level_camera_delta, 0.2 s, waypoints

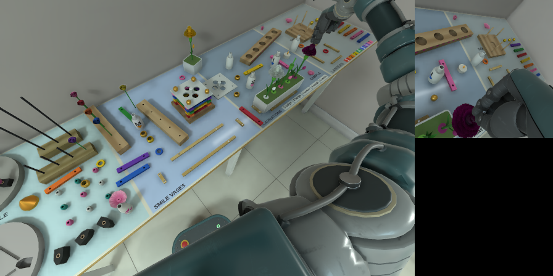R 413 384 649, 0 100 0, 29 0 96, 0, tips 14 44 123, 23 50 125, 3 47 124, -10 40 64, -21 39 58. Base. Head -26 60. Camera 619, 0 87 49, 100 0 0

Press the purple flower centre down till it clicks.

R500513499500500500500t500500500i501499500m502501500r500500497l501501496 B500500500
